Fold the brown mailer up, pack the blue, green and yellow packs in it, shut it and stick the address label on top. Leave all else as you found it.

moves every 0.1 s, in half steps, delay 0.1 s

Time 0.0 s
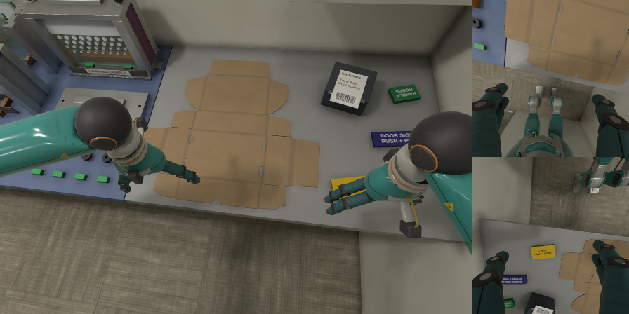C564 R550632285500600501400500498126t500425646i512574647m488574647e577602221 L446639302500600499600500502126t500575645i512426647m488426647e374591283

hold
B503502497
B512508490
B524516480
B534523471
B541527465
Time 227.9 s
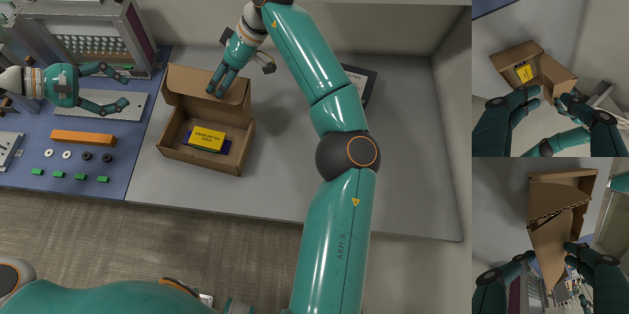C564 R476630358451587496469478407043t500469645i512528646m488530647e532600294 L421625352577559526524436573030t500524646i512477646m488477647e325594283

R483502470i500498500
R483512464i500499500
R485518460502500501500i500499500
R485522459503500499500t500501501i500499500
R487526459508500496500i500499500
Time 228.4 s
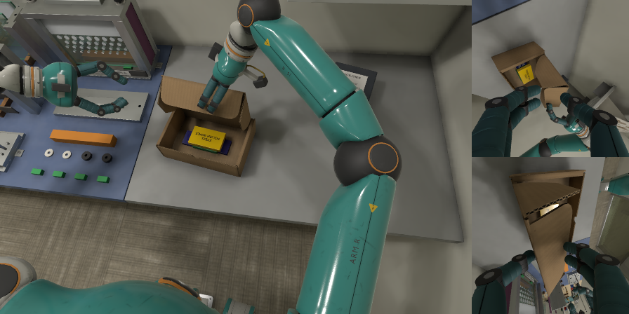C564 R472633348453588498469481407045t500467645i512528647m488530647e541602291 L421625352577559526524436573030t500524646i512477646m488477647e325594283

R486532461515500495500t500503500i500499500 L500500500
R486534461520498492500i500499500
R488538464524498492500
R489540466529500489500t500504500
R490540469534500487500i500496499
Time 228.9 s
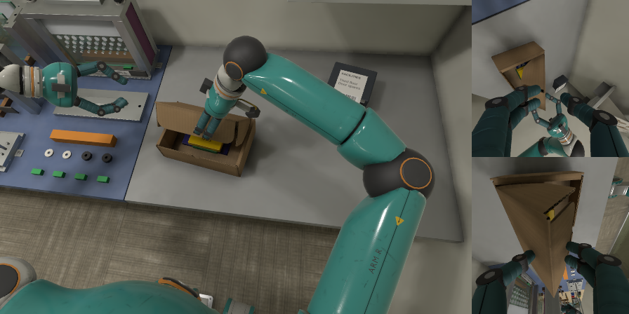C564 R469641339460590517468504405046t500468646i512532647m488530647e552604285 L421625352577559526524436573030t500524646i512477646m488477647e325594283

R491542471539500486500
R492544474539500486500
R495540479534500487500i500494498
R497534486527500489500
R499528491520500492500i500494498
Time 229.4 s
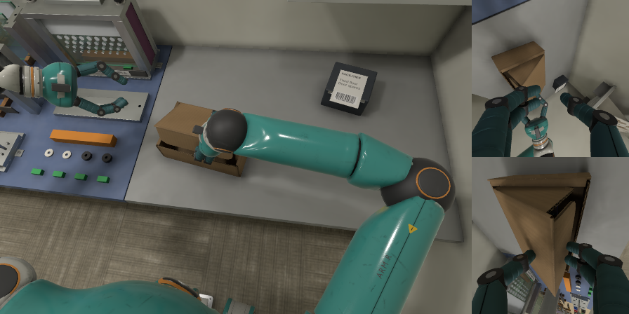C564 R467652332470582549471541413045t500468646i512531646m488530647e556606282 L421625352577559526524436573030t500524646i512477646m488477647e325594283

R499520496515500495500i500494499
R500510500t500504499
Ri500494499
R501502503
hold
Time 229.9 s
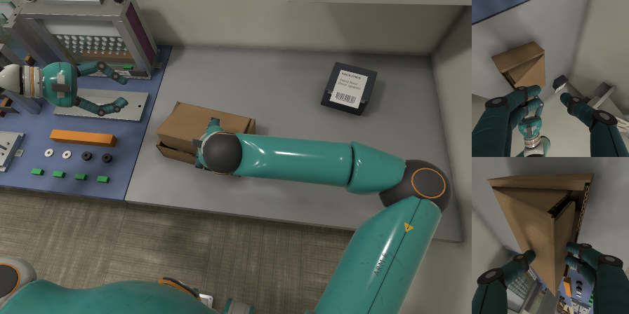C564 R467653332471580552471545415045t500469646i512531646m488530647e556608282 L421625352577559526524436573030t500524646i512477646m488477647e325594283

Ri500493499
R501504498
R498508495
R496510492488500504500t500504499
R496510492476500508500
R498506495469500510500
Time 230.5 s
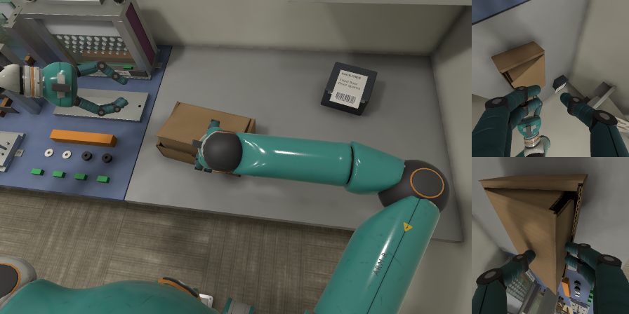C564 R466655330468585543470534411044t500468645i512528646m488530647e556608283 L421625352577559526524436573030t500524646i512477646m488477647e325594283

R499506497464500512500i500495500e497498501
R499508497461500514500
R498508499461500514500i500501500
R498512499466500513500i500504500
R500514500470500513500i500505500
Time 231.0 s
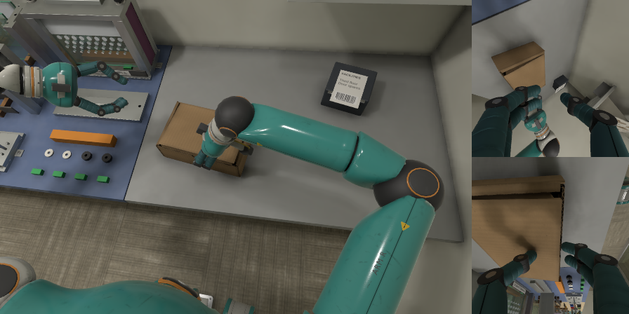C564 R466657329458590513468498405040t500471645i512527646m488530647e555611284 L421625352577559526524436573030t500524646i512477646m488477647e325594283

R500516500478500507500
R500514500488500504500t500501500
Rt500499500
R501512498
Rt500498501
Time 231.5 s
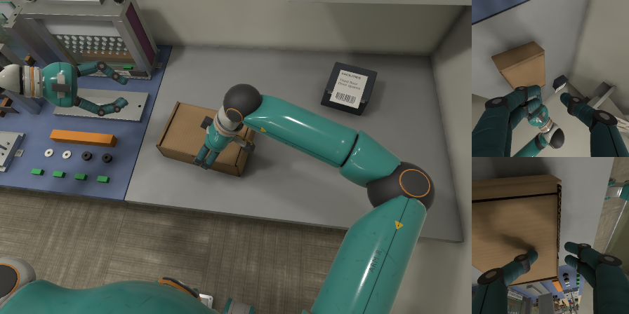C564 R466658329455589506468490406041t500472644i512530646m488530647e554613284 L421625352577559526524436573030t500524646i512477646m488477647e325594283

Rt500497502
R499510497t500501502i500497501m500496500 L501502503t500495500i500504501m500505500
R499506497t500501501i500498500m500497500 L510508508492500504500t500494500m500506500
R498500499t500508498i500492498m500492498 L521518514483500507500t500494500i500505500m500506500
R500482500t500516495i500487497m500487497 L539534522473500511500t500494500i500506500m500506500
R502462501502500501500 L552546532462500516500t500494500i500506500m500506500
R517450506506502496500t500494503i500504502m500504502 L561552537456500520500t500494500i500506500m500506500
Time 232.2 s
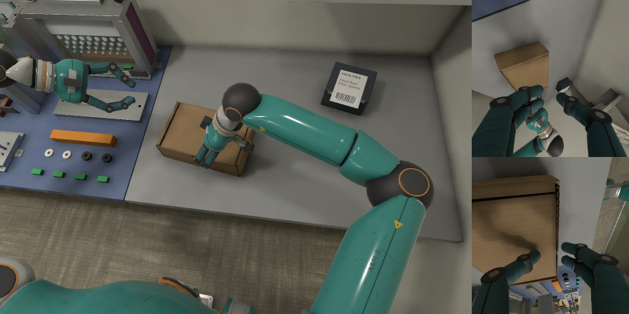C564 R466655329455589505468490406020t500482642i512520644m488520645e554611284 L427631356573567516528450582015t500516646i512483647m488484647e333603299

R535450510510504491500t500488504 L564556540454498522500t500494500i500506500m500506500
R560466517516506485500m500508502 L563554538455496524500t500494500i500506500m500506500
R584488522522506480500 L558550534461496524500t500494500i500506500m500506500e609512569
R597500525525508477500 L544538524472498520500i500507499m500506499
R601506526527510473500 L528524517481498512500t500496498i500504498m500504498
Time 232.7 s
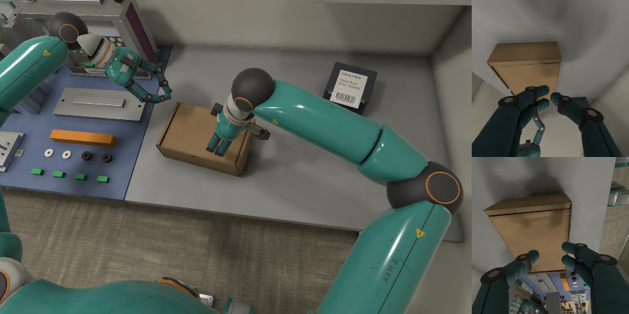C564 R481647334468592521464508407035t500473645i512526647m488526647e562604277 L443646365557581486532493594000t500507646i512492647m488493647e361610320

R601508528527510473500e538484459 L512510509t500488494i500510496m500510496
R602510528527510473500e537484456 L504504501t500480488i500515492m500516492
R603508527527510473500 Lt500479488i500516492m500517492
R603510527525510471500 Lt500486493i500510495m500511495
R603512527525510471500 Lt500494497i500504498m500505498
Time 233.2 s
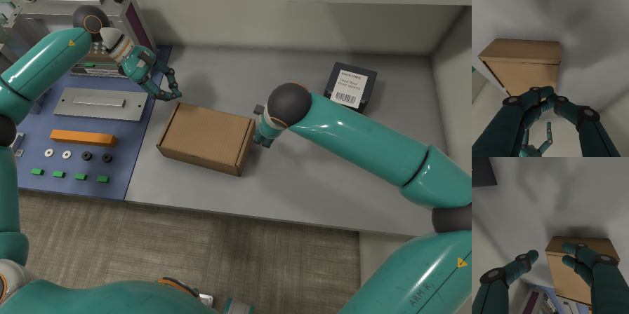C564 R510649342494588546461540417036t500473645i512526647m488526647e572601266 L446648366555582482532500595000t500501643i512497645m488498645e364610322

R602510528527510472500 Lt500501500i500499501m500499500
R603512527525510473500 Lt500502500i500498501m500499500
R601512526525510473500
R599510527525510473500e516508474 Lt500499500
R589510526522510474500 Li500501500
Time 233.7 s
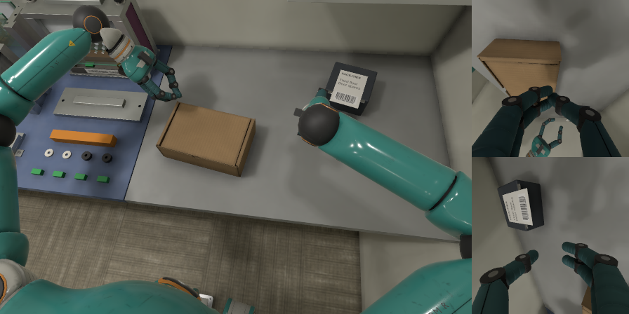C564 R539652351520573565468568434036t500473645i512526647m488526647e578604257 L446648366555582482532500595000t500504644i512495646m488496646e364610322

R567506520516508480500
R545506512510504489500
R524502504506502494500 Lt500499499
R506502500
hold
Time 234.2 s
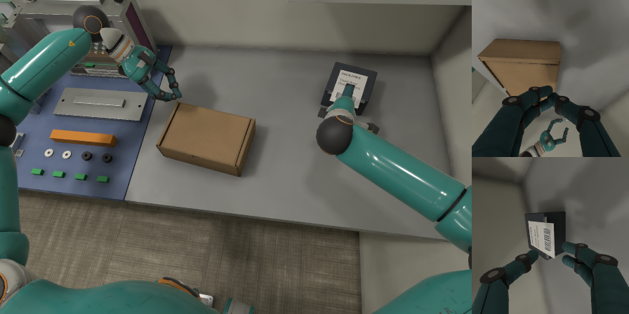C564 R553653355532561572475579444036t500473645i512526647m488526647e580606254 L446648366555582482532500595000t500504644i512495646m488496646e364610322

hold
R503512503t500504500i500495500m500496500
R507524509t500505500m500495500
R512534515i500495500m500495500 Lm500501500
R514538520t500505500i500495500m500495500
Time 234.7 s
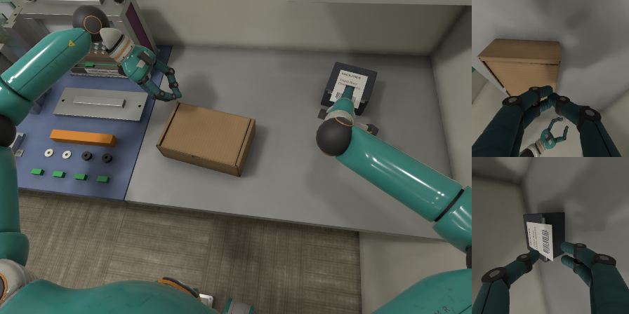C564 R555657357532562572475579444027t500477645i512522647m488522647e579608255 L445648366555582482532500595000t500504644i512496646m488496646e364610322

R514528526t500505500i500495500m500495500
R516512531t500505500i500495500m500495500e493506514 Li500501499
R512504526t500505500i500494500m500495500e494498511
R507500515t500505500i500494500m500495500
Rt500505500i500494500m500495500
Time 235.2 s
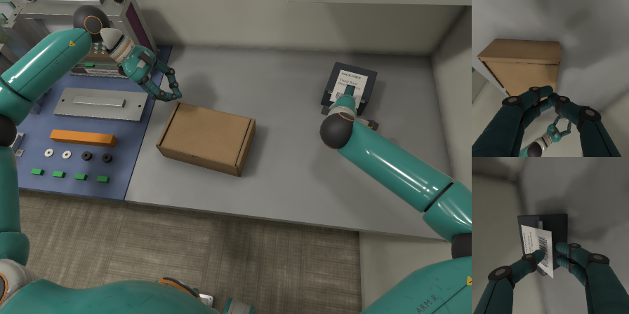C564 R558661363532562572475579444014t500484645i512515647m488515647e577610259 L446648366555582482532500595000t500504644i512496646m488496646e364610322

R501500503t500505500i500494500m500495500
Rt500499500i500494500m500495500
Ri500494500m500495500
Ri500495500m500495500
Rt500501499i500499499m500499499
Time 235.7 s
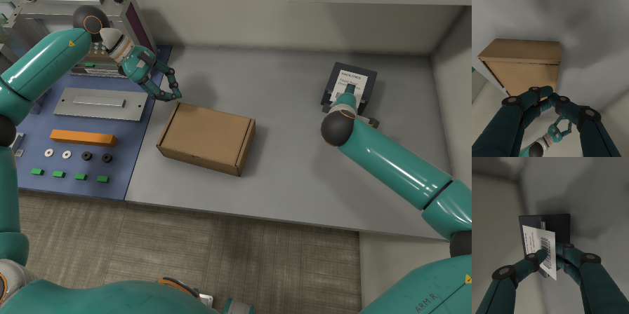C564 R558661364532562572475579444005t500485645i512506647m488508647e577610259 L445648366555582482532500595000t500504644i512496646m488496646e364610322

Rt500505498i500498498m500498498
Rt500507498i500497498m500498498
Rt500507498m500497499
Ri500495498
Rt500506498m500496499 Lt500498500m500502499
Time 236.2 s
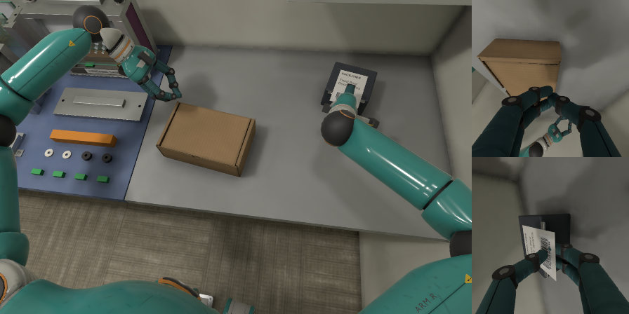C564 R558661364532561572475579444000t500488645i512505646m488506645e577610259 L446648366555582482532500595000t500504644i512496646m488496646e364610322

Rt500507497i500494497m500496498
Rt500508497i500493497m500495498
Rt500509497
Lm500501500
Rt500509496 Lt500499500i500501500
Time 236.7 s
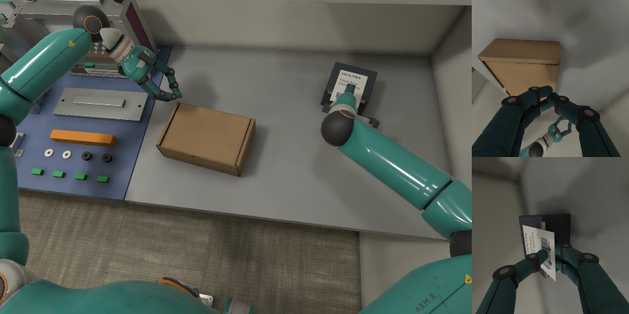C564 R558661364532561572475579444000t500489644i512504646m488505645e577610259 L445648366555582482532500595000t500504644i512496646m488496647e364610322

Lt500499499
Rm500495498
Lt500500499
Lt500499499
Li500502499m500502499
Lt500498500
R500498500 Lm500502499
R499492497
R499482497 Li500501500
R499476497
